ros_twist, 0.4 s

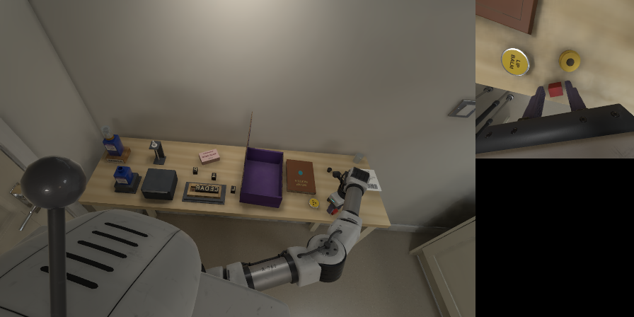R 746 -437 27, -1 0 -100, 67 -75 -1, 40. Base. Camera 163 -122 927, 62 13 -78, 27 -96 6

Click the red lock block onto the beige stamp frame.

twist: {linear: {x: 0.000, y: 0.000, z: -0.005}, angular: {x: 0.00, y: 0.00, z: 0.00}}
gripper: {position: 0.000}
cmd_vel: {linear: {x: 0.000, y: 0.000}, angular: {z: 0.000}}
